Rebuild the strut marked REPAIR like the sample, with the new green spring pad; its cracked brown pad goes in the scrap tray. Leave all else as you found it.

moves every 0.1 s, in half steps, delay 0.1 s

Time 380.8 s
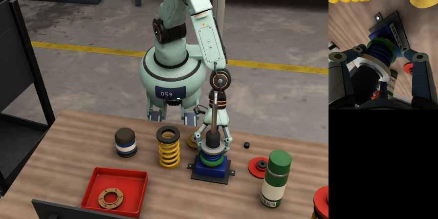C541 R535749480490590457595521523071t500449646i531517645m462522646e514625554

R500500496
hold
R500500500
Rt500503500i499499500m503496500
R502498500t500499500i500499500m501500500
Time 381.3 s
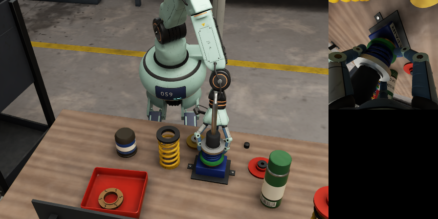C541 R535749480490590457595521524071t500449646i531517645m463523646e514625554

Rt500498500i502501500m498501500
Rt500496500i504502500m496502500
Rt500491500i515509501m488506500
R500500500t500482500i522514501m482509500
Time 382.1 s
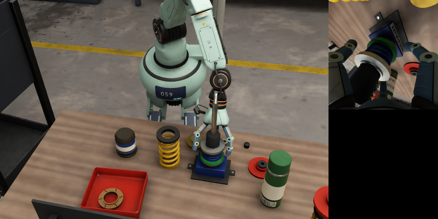C541 R535749480490590457595522524116t500428646i553531647m445532647e514625554

hold
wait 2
R498500500t500504501i497498500m504498500
Rt500510501i492495500m509495500
R498502500t500510500i491494500m510494500
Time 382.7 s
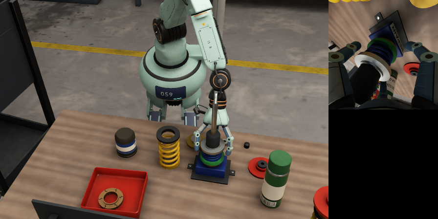C541 R535749480490590457595522524104t500440647i552530647m448531647e514625554

Rt500508500i490494500m510494500
Rt500505500i490494500m510494500
Rt500504500i490494500m510494500
Rt500493500i490494500m510494500
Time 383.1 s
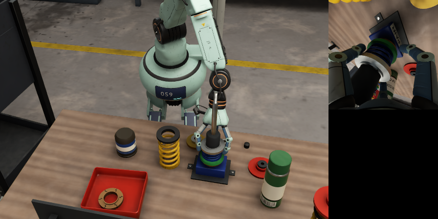C541 R534749480490590457595522524083t500447647i542524647m459524647e514625554

Rt500497500i499500500m501499500
Rt500503500i497499499m503497499
Rt500507499i496498498m507495498
hold
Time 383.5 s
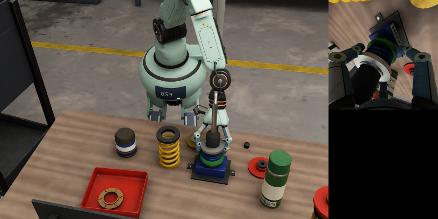C541 R535749480490590457595522524076t500446647i535520646m462523646e514625554

Rt500508499i493496498m511493498
hold
Ri496498500
Rm508493499
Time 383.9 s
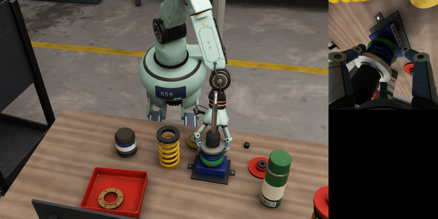C541 R535749480490590457595522524071t500448646i531518645m464523646e514625554

R502500498
R504500498
hold
R502500500t500505500i497500500m506495499
Rt500502500i499500500m502498500
Rt500499500i501501500m499501500
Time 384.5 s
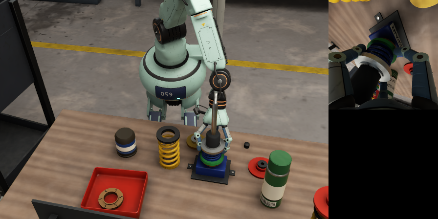C541 R535749480490590457595521524072t500447646i531518645m463523646e514625554

Rt500497500i503502500m497502500
Rt500496500i505503500m496503500
R500498500t500484500i522513501m482509500
Rt500482500i522513501
Rt500489500m487506500
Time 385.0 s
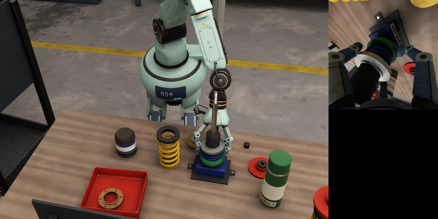C541 R535749480490590457595522524097t500436646i544525647m453529647e514625554

Rt500502500
Rt500508500m498500500
hold
hold
hold
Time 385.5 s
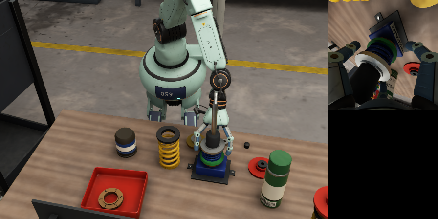C541 R535749480490590457595522524112t500436646i555532647m445532647e514625554

R498502500t500505500i496498500m504498500
Rt500503501i495497501
R498500500t500503500i496498500
Rt500509500i490494500m510494500
Rt500509500i491494500m510494500
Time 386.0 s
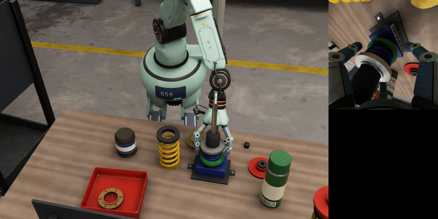C541 R534749480490590457595522524103t500440647i551529647m448530647e514625554

Rt500509500i490494500m510494500
Rt500506500i490494500m510494500
Rt500494500i490494500m510494500
Rt500496500i499500500m501499500
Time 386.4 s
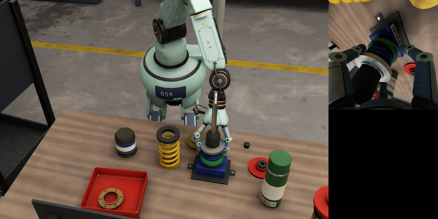C541 R534749480490590457595522524079t500448647i539522647m460523647e514625554

Rt500502500i497499499m503497499
Rt500506500i496498499m506496499
Rm507496499
Rt500508499i493496498m511493498
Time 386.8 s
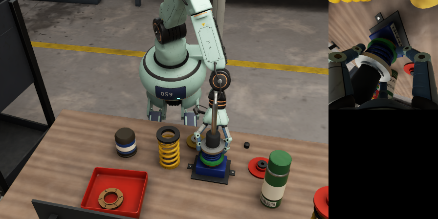C541 R534749480490590457595522524075t500447647i534520646m462523646e514625554

Rt500508499
Ri495497499m510492498
Rt500507500m509492499
Ri497498500
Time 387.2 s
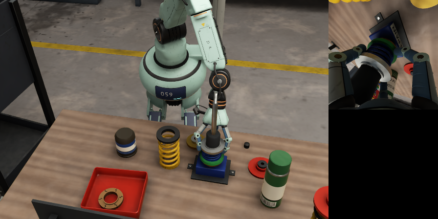C541 R534749480490590457595522524071t500449646i531518645m463523646e514625554

R502500498
R506500498
R508500495i496499500
R508500495
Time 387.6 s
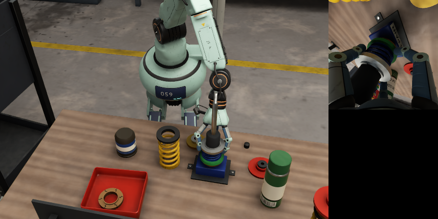C541 R535749479490590458595522524071t500447646i531517645m464522646e515625554

R508500495
hold
Ri496501499m506493498
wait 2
R504500498t500505500i498500500m503496500
R502500500t500501500i501499500m500500501
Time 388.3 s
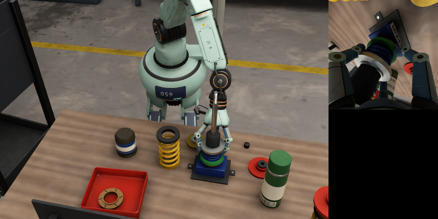C541 R535749479490590458595521523071t500446646i531518645m465521646e515625554

R498500500t500498500i503500500m498501500
R496500502t500496500i505501501m497502500
R498500504t500490500i516508501m487507500
R500500506t500486500i520512501m482509500
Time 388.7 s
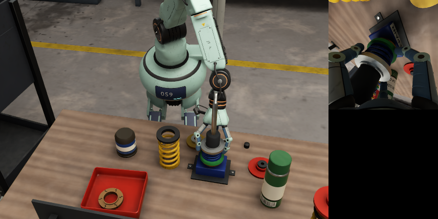C541 R535749480490590457595522524078t500443646i534519646m462524647e514625554

Rt500494500i516510500
Rt500502500m494503499
Rt500507500m500500499
Ri501501500m501499500
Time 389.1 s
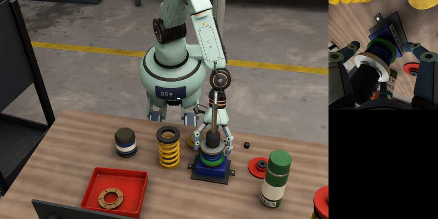C541 R535749480490590457595522524106t500438647i552530646m447531646e514625554

hold
R502502506500500496500
R505504510499500492500
R505504512499500492500
R505504514497500492500
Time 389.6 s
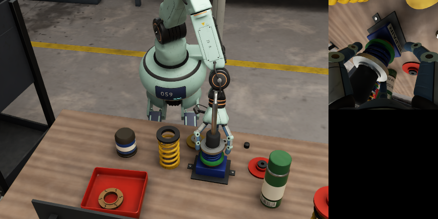C541 R536750482493590457595518524106t500439646i553530646m447531647e514624555

R505504514497500490500
R505504514499500490500
R505504512499500490500
R505504512497500490500
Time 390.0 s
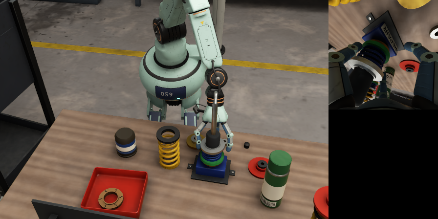C541 R537751484499590456596513524106t500439646i553530646m447531647e513623556

R507504508
R508502499
R508502495
R508500495
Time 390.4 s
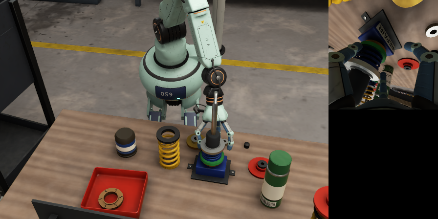C541 R538751486503589455597509523106t500439646i553530646m447531647e513623556

R508500497
R508500497
hold
hold
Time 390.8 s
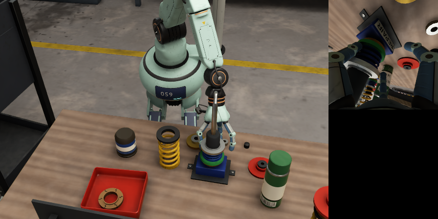C541 R540751485503589455597509523106t500439646i553530646m447531647e514624556

R500500498
Rt500501500
hold
Rt500502500
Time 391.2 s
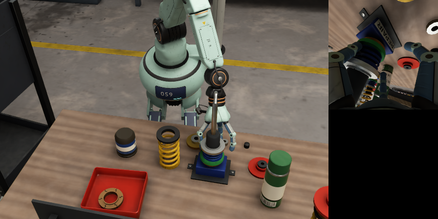C541 R540751485503589455597509523106t500439646i553530646m447531647e514624555

hold
hold
hold
R492500505t500495501i505503500m495503500
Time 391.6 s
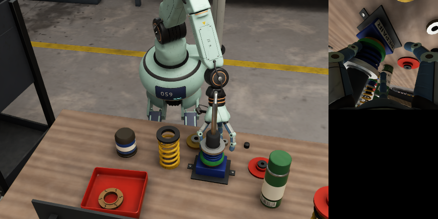C541 R540751485503589455597509523106t500439646i553530646m447531647e514624555

R486498507t500494501
R488494501498498504500m496502500
R494492494497500508500t500498500
R495490492495502510500
